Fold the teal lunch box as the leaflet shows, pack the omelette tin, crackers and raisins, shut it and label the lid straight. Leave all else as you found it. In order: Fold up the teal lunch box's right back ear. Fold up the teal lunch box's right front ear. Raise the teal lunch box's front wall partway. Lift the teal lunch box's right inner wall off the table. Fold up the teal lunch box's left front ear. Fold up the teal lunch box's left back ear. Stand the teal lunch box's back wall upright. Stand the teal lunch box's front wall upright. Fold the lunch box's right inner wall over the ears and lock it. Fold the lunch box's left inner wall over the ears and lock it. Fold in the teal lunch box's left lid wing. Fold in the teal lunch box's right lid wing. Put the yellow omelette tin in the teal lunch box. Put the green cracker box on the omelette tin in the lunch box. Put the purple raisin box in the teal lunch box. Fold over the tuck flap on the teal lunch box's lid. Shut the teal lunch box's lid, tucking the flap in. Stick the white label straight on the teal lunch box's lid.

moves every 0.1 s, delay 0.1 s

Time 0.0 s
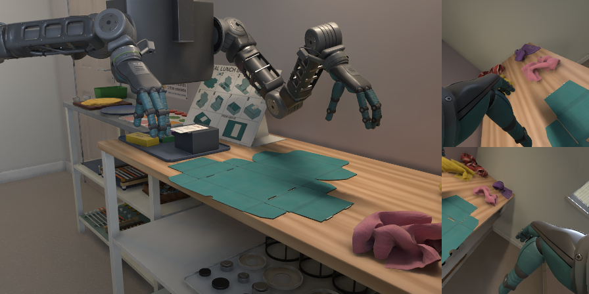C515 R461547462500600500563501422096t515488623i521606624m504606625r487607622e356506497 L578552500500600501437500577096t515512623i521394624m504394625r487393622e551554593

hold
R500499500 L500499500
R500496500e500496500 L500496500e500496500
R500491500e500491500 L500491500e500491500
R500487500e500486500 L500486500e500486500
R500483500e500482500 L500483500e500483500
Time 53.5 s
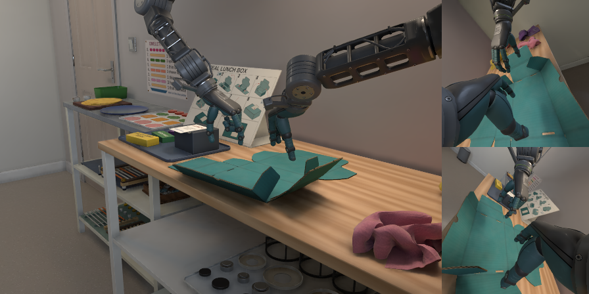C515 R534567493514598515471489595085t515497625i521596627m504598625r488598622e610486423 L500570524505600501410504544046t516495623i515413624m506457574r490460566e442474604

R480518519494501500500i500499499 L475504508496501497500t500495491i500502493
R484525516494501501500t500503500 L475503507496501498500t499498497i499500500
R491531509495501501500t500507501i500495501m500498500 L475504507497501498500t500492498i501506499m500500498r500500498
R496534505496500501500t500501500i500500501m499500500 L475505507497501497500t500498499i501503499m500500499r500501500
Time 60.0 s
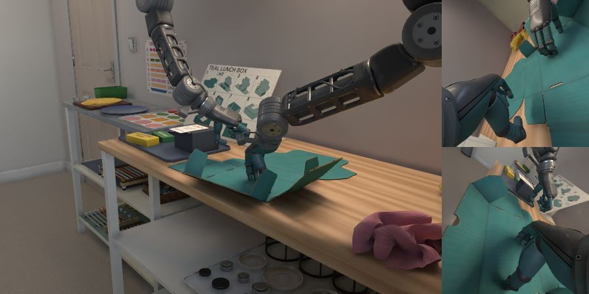C515 R522593503511599505473499596084t510496623i520598624m504593625r488595622e594501439 L508584562526594524407517533028t517483607i516423608m506457574r490460566e444472608

L501507504500500501500
L502515507
L503522507501500501500
L502526505501500502500
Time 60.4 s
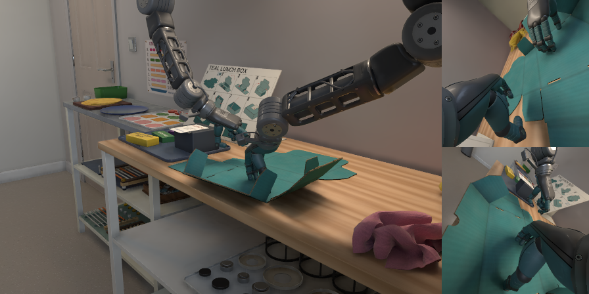C515 R522593503511599505473499596084t510496623i520598624m504593625r488595622e594501439 L508588563525594524407516533028t517483607i516423608m506457574r490460566e444473608

L501523503501500502500
L501516502
L500510501
L500508501
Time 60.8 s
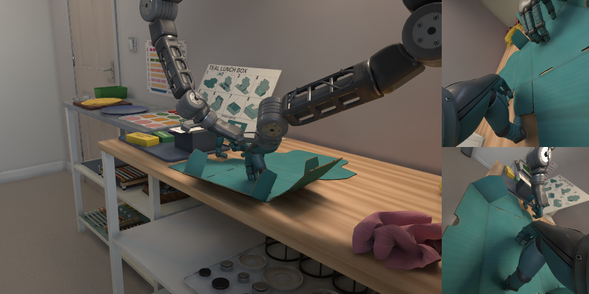C515 R522593503511599505473499596084t510496623i520598624m504593625r488595622e594501439 L509596564523594525407514533028t517483607i516423608m506457574r490460566e447479605

hold
hold
Lt500501500
hold
L501501500500500500500
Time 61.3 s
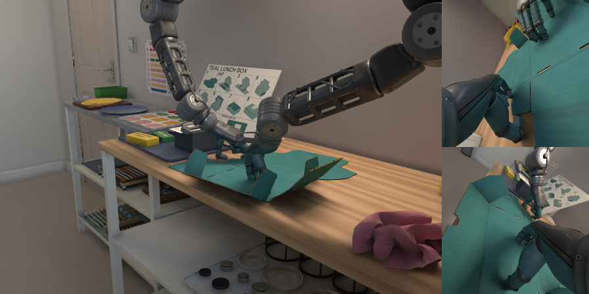C515 R522593503511599505473499596084t510496623i520598624m504593625r488595622e594501439 L509597564523594525407514533028t516483606i516423608m506457574r490460566e448480604

L505501497
L508500494500500499500
L507494494498500493500
L503488497496500487500
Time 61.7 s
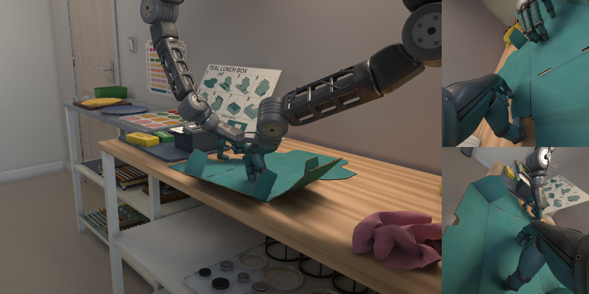C515 R522593503511599505473499596084t510496623i520597624m504593625r488595622e594501439 L510597563523594525407514533029t515484607i516423608m506457574r490460566e448480603

L502481497494500483500t502499500
L503477496493500481500
L505474493492500481500
L509473490492500481500t503497499
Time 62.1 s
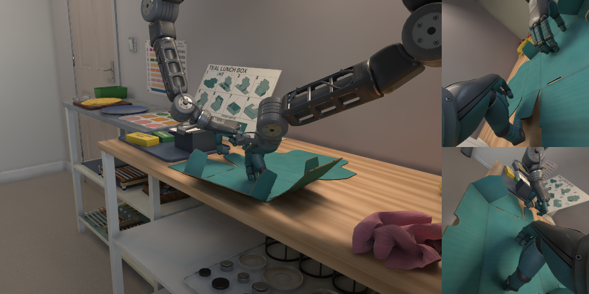C515 R522593503511599505473498596084t510496623i520597624m504593625r488595622e594501439 L511589562544588518413538532030t515485608i516423608m506457574r490460566e448479605

L513474485492500481500t503497498
L516477483493500481500
L520483478494499485500t503499499
L522489477496499491500
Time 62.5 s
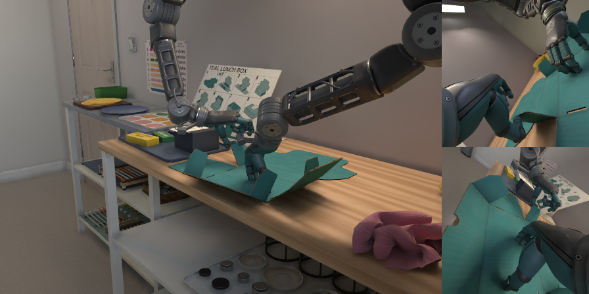C515 R522593503511599505473499596084t510496623i520597624m504593625r488595622e594501439 L517579556566575509426561527027t517482606i516423608m506457574r490460566e449481605

L523500477500500501500t501500500
L523509480504500510500
L518518485505500513500
L513524490504500511500t499501500
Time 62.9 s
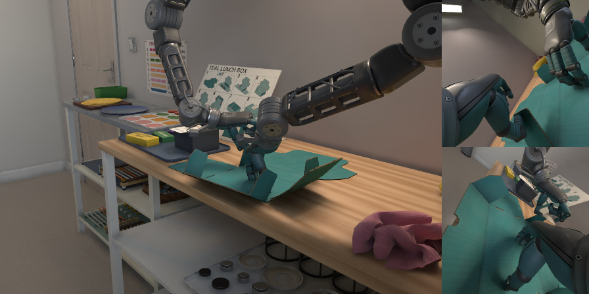C515 R522593503511599505473499596084t510496623i520598624m504593625r488595622e594501439 L526580547562578511423558527027t518482606i516423608m506457574r490460566e452485601

L512525491504500510500
L514523490504500510500t499501500
L511519491504500510500t499501500
L508515494503500509500t499501500
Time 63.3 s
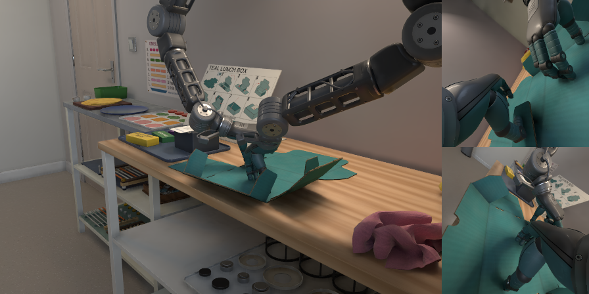C515 R522593503511599505473499596084t510496623i520598624m504593625r488595622e594501439 L531590543550585515415544530028t517483606i516423608m506457574r490460566e454490595

L503508497502500506500
L501501500t500501500
L498492503
L495483506500500500500
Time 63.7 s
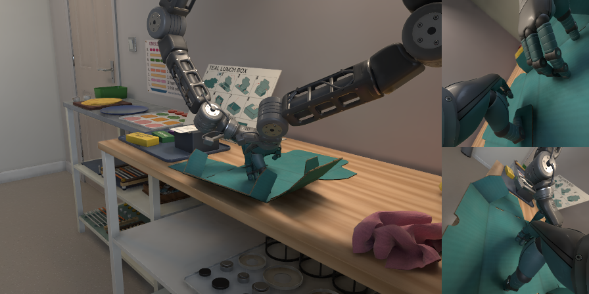C515 R522593503511599505473499596084t510496623i520598624m504593625r488595622e594501439 L532592542544588517413537531028t516483607i516423608m506457574r490460566e455492592

L489479512
L485480518
L483485524
L483491527
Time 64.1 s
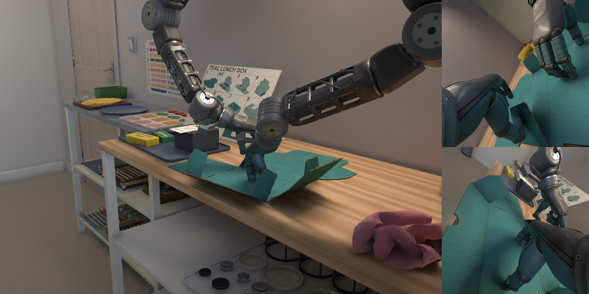C515 R522593503511599505473499596084t510496623i520598624m504593625r488595622e594501439 L527584547543588517412537531028t516483607i516423608m506457574r490460566e450486598

L486497526
L490500523501501501500t501495500i501506500
L495502512504504504500t502488500i501512500
L498503503508508507500
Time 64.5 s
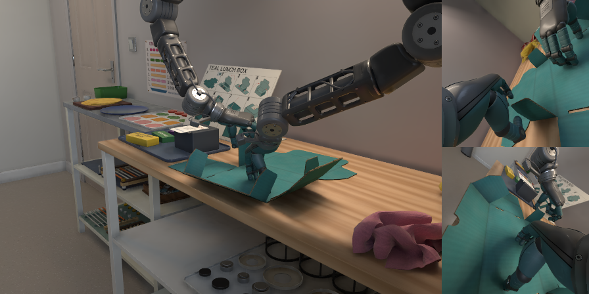C515 R522593503511599505473499596084t510496623i520598624m504593625r488595622e594501439 L521583557543589518412536533025t516481607i517427608m506457574r490460566e448479604

L500503497510511509500t500499499i500501499
L500503497511511509500t500495497i501506497m500500498r500500498
L499503497510511509500t500498500i500502500m500500501r500500501
L499504497510511510500t500498499i501506499m500500499r500500499
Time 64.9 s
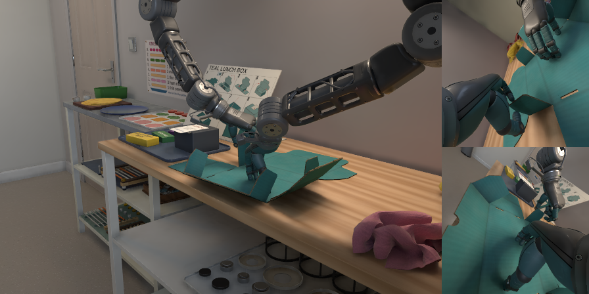C515 R522593503511599505473499596084t510496623i520598624m504593625r488595622e594501439 L521585556535590525415519549012t517472605i518435606m506457573r490460565e446478605

L499504498511511510500t501491497i502512496m500500498r500499498
L499504497510511509500t502485493i503516492m500500497r500500497
L498503498506507506500t500501501i499495502m500500503r500500502
L500501500502503502500t500506503
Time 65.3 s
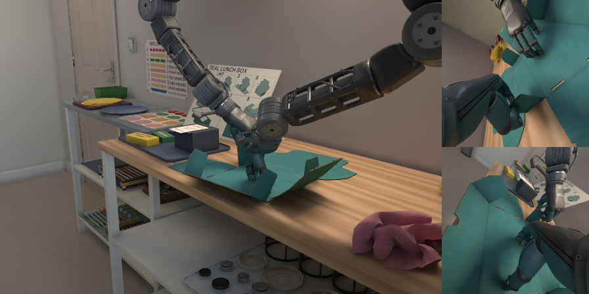C515 R522593503511599505473499596084t510496623i520598624m504593625r488595622e594501439 L520586556527591532422500563000t518465603i520448602m506456570r490460563e446478605

Lt500508504m500500505
Lt500504502
Lt500501501m500500501
Lt500499500m500500499
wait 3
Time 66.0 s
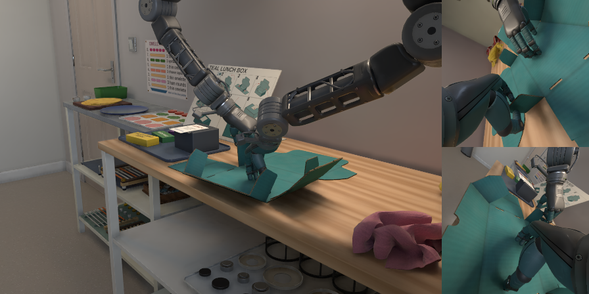C515 R522593503511599505473499596084t510496623i520598624m504593625r488595622e594501439 L520586556527591533423500564010t518471607i518435607m507456574r490460566e447478605

Lt500495499i501505500
hold
Lt500496500
Lt500498500i500505500
hold
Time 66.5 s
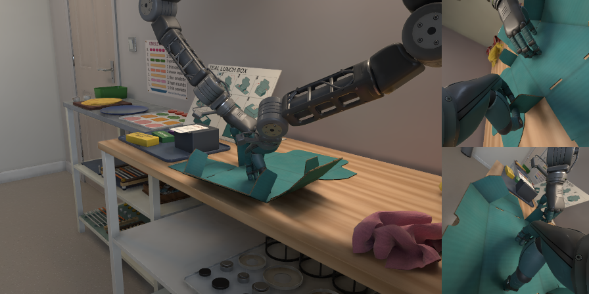C515 R522593503511599505473499596084t510496623i520598624m504593625r488595622e594501439 L520586555527591533423500564004t518467606i519440607m507456574r490460566e447478605

Lt500502500i500505500
Lt500503500i501505500
Lt500503500i501505500
Lt500499500i500500499
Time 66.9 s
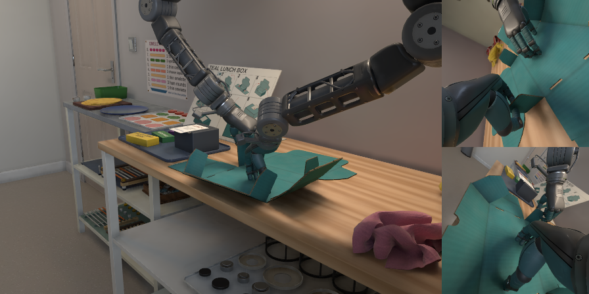C515 R522593503511599505473499596084t510496623i520598624m504593625r488595622e594501439 L520586555527591533423500564002t518468606i519446608m507456574r490460566e447478605

Lt500495498i500502498m500500499r500500499
Lt500496500i500502500m499500500
Lt500495500
Lt500498499i500501499
